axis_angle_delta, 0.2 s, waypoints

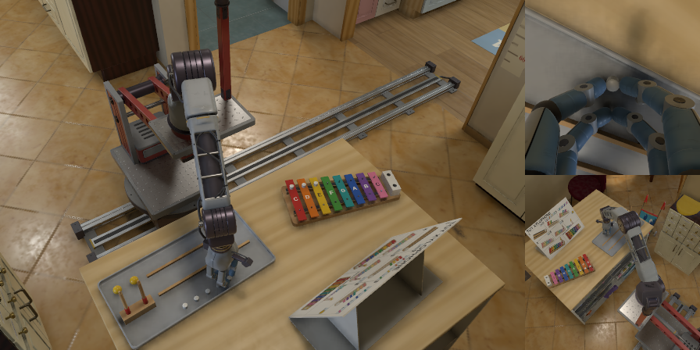R 906 -228 21, 1 0 -100, 49 -87 0, 13, tips 18 -14 147, 18 15 147, -18 6 147, -18 -8 147. Base. Camera 1509 -539 1204, -54 39 -75, 56 83 2

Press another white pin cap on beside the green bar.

position: 0.0 0.0 -0.2; rotation: 0.06 -0.47 0.88 0.8; gripper: 0.0; thumb: 0.0 2.4 -1.3; index: 0.0 -3.2 -1.7; middle: 0.0 -3.1 -2.0; ring: 0.0 3.0 -2.0
base: 0.0 -0.1 0.0
